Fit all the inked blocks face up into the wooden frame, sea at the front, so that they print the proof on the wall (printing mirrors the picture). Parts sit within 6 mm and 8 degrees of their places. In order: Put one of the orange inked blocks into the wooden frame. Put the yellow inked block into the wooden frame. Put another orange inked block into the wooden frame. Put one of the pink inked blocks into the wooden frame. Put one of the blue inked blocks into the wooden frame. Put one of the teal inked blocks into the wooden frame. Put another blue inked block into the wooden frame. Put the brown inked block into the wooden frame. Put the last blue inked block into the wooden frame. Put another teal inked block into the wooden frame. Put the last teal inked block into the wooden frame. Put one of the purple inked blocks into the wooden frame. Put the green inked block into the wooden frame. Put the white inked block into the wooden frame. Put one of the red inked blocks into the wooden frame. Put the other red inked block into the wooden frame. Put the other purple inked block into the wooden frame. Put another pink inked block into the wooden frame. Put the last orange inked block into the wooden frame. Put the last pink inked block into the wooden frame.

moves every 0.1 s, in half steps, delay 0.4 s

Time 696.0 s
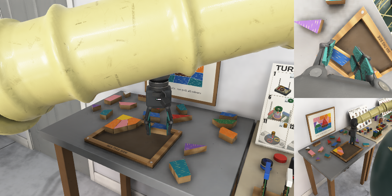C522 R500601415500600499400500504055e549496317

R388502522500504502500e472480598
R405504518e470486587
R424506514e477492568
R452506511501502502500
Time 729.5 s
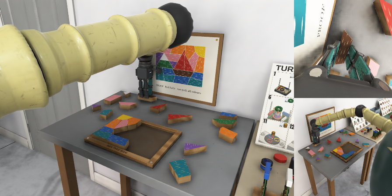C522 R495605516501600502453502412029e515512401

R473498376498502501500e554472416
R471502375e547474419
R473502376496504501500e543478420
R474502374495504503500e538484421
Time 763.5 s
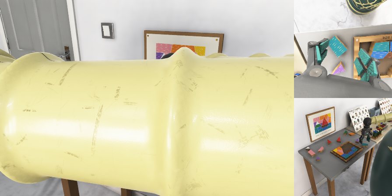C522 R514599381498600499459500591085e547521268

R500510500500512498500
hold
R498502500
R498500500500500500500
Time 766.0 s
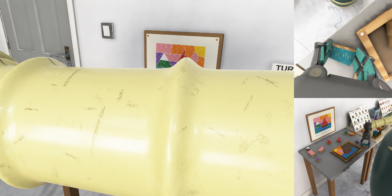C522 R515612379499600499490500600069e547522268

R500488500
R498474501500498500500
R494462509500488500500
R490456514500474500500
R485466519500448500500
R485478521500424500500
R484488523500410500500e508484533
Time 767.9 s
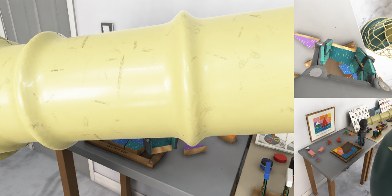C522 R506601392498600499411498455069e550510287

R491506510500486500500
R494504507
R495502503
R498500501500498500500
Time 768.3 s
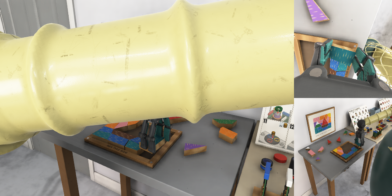C522 R502602397499600499444499417069e551507294

R498500501
hold
hold
hold
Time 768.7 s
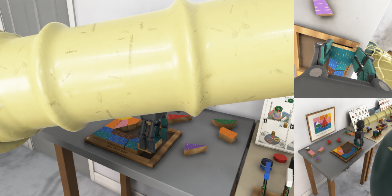C522 R501603398499600499447499415069e551507295

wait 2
R500500502
R500502502
R498506500
R498506500
R498506500
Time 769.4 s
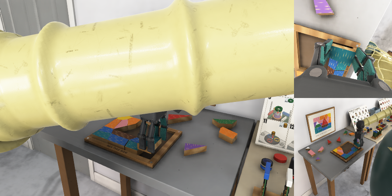C522 R501603398499600499447498415069e551507296

R500506500
R500506502
R498506501
R496506501
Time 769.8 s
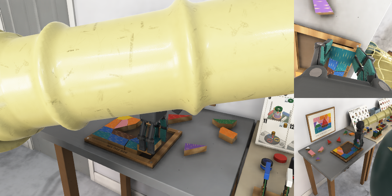C522 R501604398499600499447498415069e551507296

R495506503
R497506503
R498506501
R498506501
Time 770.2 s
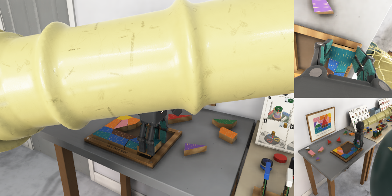C522 R501606398499600499447498415069e551507297

R498508501
R500510500
R500510500
hold
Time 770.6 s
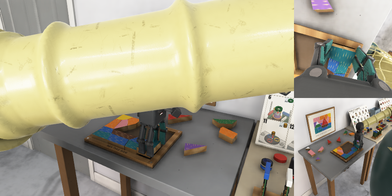C522 R501608399499600499447498415069e551507298

hold
hold
hold
hold
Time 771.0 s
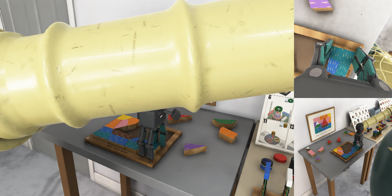C522 R501610399499600499447498415069e551508299

R498502500
R497502497
hold
R498500500500500500514
R498500500500500500507
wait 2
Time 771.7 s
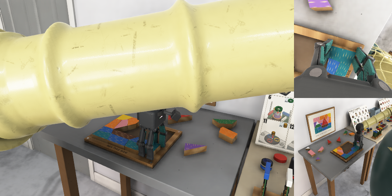C522 R500610398499600499447498415069e551508299

R500498500
R500490500
R500480500500498500496
R506464501500492500500
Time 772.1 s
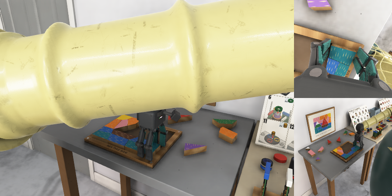C522 R500610398499600499447499415076e551508299

R514454503500482500491e496494483
R533456506500466500500e498502477
R555464512500454500491
R572480516500442500500
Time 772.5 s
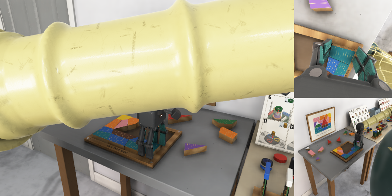C522 R501607398499600499449499414072e551507297

R581492516500434500500
R579500515500436500500
R570502515500444498500e501510496
R561506513500458498500
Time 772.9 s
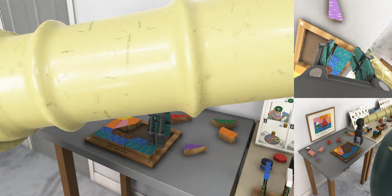C522 R512598401498600499482499402053e551507292

R549508510500470498500
R531510508500484498500
R514510503500494498500
R504506501
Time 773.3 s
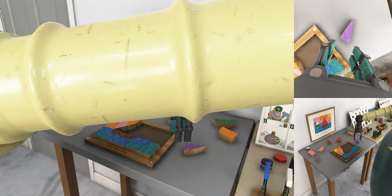C522 R527599404498600499520499402053e551509291

R502502500
R500500500500500500500
hold
R498500501
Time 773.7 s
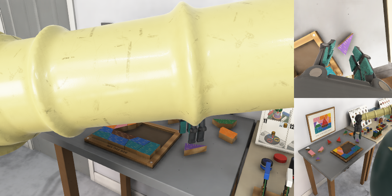C522 R533601405498600499531499405053e551509291

hold
hold
hold
R500506500
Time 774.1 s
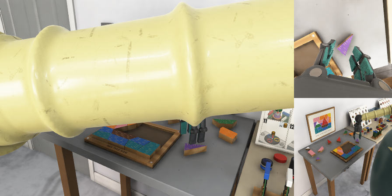C522 R533601405498600499531499405053e551509292

R500514500
R498524500
R498532500
R498530500
R500522500
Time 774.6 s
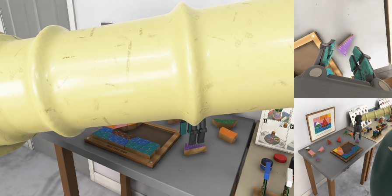C522 R533603405498600499531499405053e551509292

R500516500500498498500
R498512501
R498506501
R500502500500502500478
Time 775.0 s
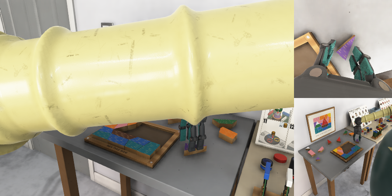C522 R533609405498600499531499405053e551510294

hold
R498498500500500500500
hold
hold
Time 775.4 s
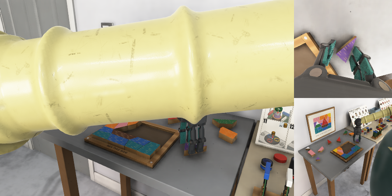C522 R533611405499600499531499405041e551510295

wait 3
R498490500
R498476500
R491462504500508500500e498496491
R483454510500520500500
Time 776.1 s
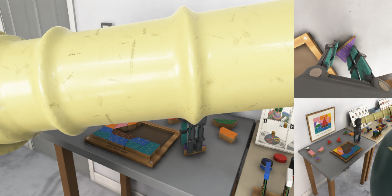C522 R533611405499600499531499405037e551510295

R478464513498542500500
R473478516498566500500
R471488518500580500500e501488523
R471492518500586500500e501490519
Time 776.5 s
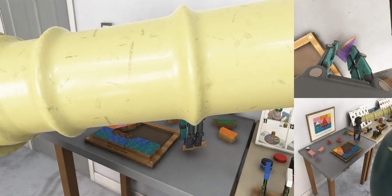C522 R531603406499600499520499402037e551509293

R471496516500588500500e501490523
R471496518500590500500e500488525
R471498518500590500500e500488527
R471500516500590500500e500490527
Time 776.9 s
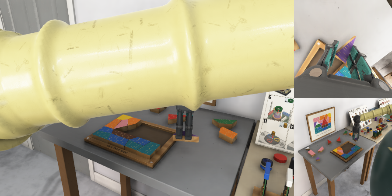C522 R525600409499600499459498409037e551505298

R471500516500584500500
R471502516500578500500
R473502516500564500500
R476502515500548500500e499494522
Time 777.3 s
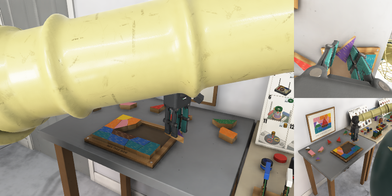C522 R519600413499600499411499455037e551503304

R483504510500528502500
R488506505500512502500
R493504504
R495504503
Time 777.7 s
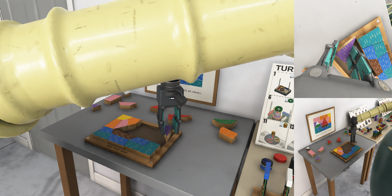C522 R513601416499600499400499497037e550500310

hold
R498500501
hold
hold
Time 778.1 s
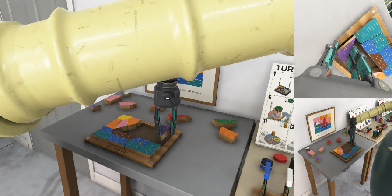C522 R512602417498600499400498500037e550500312

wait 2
R500502502500500498500
R500506502
R500506502
R500506500
R498506500
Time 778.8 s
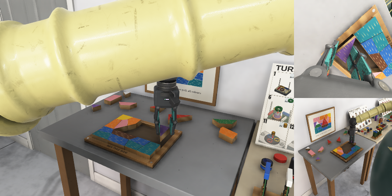C522 R512602417498600499400498500037e550500313

R498506500
R498508500
R498510500
R498510500
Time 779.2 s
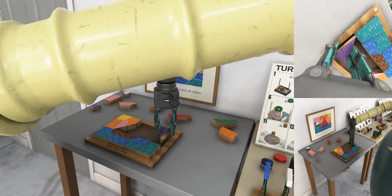C522 R512604417499600499400499500037e550500313

R500508500
R500510500
R498510501
R498510501
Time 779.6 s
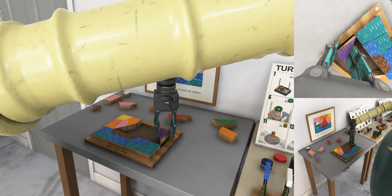C522 R512606417499600499400499500037e550501314

R498508500
hold
hold
hold
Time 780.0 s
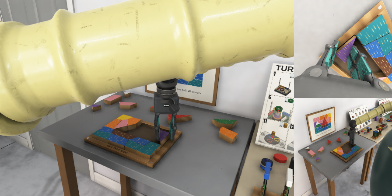C522 R512608417499600499400499500037e550501315

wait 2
R502500499
R503500497
hold
R500500500500500500515
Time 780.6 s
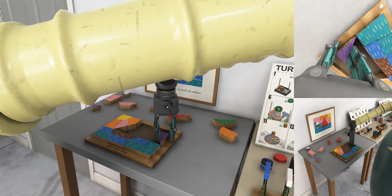C522 R512609417499600499400499500037e550501315

R500500500500500500508
hold
hold
hold
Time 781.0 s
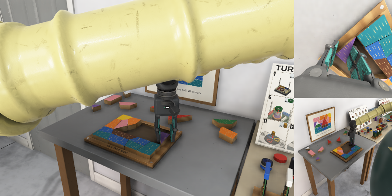C522 R513609417499600499400499500037e551502314

R498488500e502504492
R500476500500502498500
R511460505500512498504
R525450515500524500503
R551458525500538500500
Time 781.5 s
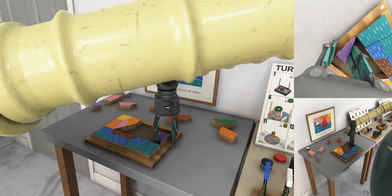C522 R513609417499600499400499500045e551502314

R576474535500554500504e498494508
R592488543500570500500e499500520
R601496548500582500504e498500533
R603498548500590500500e497496538
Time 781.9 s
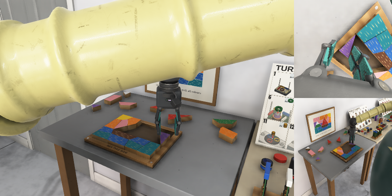C522 R517600419499600500401499513048e550499312

R601498548500592498500e496496542
R601498548500592498500e495494546
R601500548500588498500e495500554
R596500546500576498500e493500552
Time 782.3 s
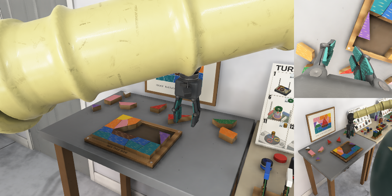C522 R541598430498600499429499571054e550498318

R586500542500562498500e494506550
R572504534500548498500
R557508527500534498500
R537512517501518496500
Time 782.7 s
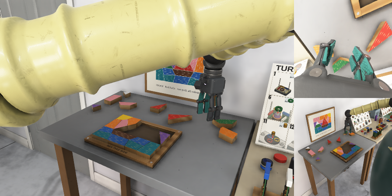C522 R563598440498600499487501599054e548498329

R518512511500508498500
R507508504
R501502502
hold
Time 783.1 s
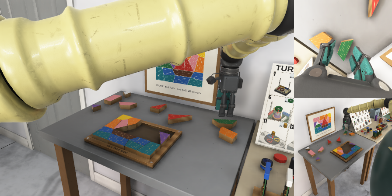C522 R576600446498600499514501599054e547500338

R498498501500500498500
hold
hold
hold
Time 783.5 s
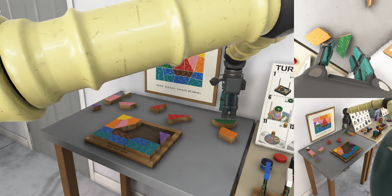C522 R577601447499600499516501599054e547501339

hold
hold
R499498498
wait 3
R498504500
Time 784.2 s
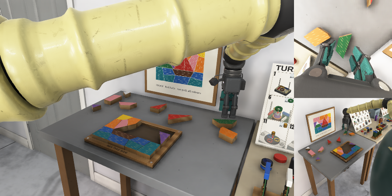C522 R577601447499600499516501599054e547501339

R497512497
R497522495502500500500
R497528495e505518495
R499526498
R498522500
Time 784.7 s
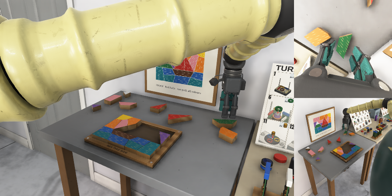C522 R577602447499600499516501599054e547501339

R498514501
R498510500
R498506500
R498502500500500500477
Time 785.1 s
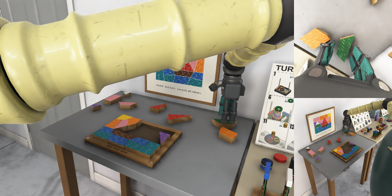C522 R577608446499600500516500599054e548504339

hold
hold
hold
hold
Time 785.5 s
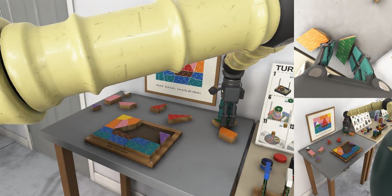C522 R577610446499600500516500599054e548505339

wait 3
R500488500
R498474500500498500500
R486458497500494500500
R473448491500486500500e501480471
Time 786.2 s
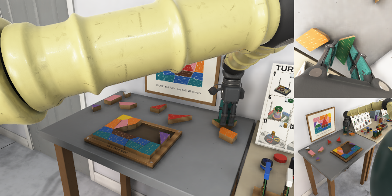C522 R577610446499600500516500599037e548505339

R451458482500468500500e503482462
R431474472500448500500e505486456
R419488470498428500500e505492454
R415496469498416500500e506500460
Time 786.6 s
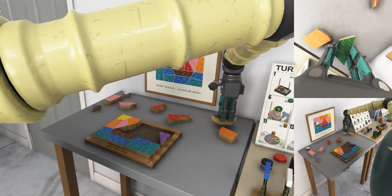C522 R574602445499600500510500599037e548501336

R417500469500412500500e505502464
R421502470500410502500e504502468
R425502471498408501500e505506472
R428500474498408500500e504508476
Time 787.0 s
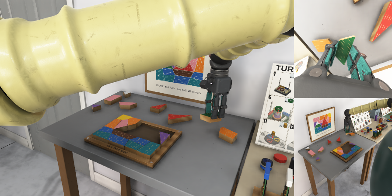C522 R558599439500600500460500592037e549499326

R428500474500410500500e503508480
R428500474500410502500e502506482
R426498473500410500500e502504484
R425500471500410500500e501504486
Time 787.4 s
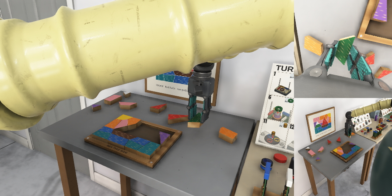C522 R541599432500600500410500544037e550500319

R421500470498410500500e500502490
R419500470498412500500e500500494
R420500472500422502500e499498498
R426500473500434502500e500500498
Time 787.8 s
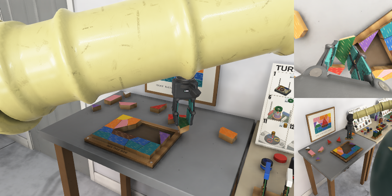C522 R523599425500600500405500468037e550501315

R436504476500448502500
R447506481500464500500
R464506487500480500500
R481506493
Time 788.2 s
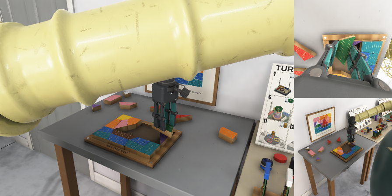C522 R508599419500600500433500426037e550501314

R491506496
R494504499
hold
hold
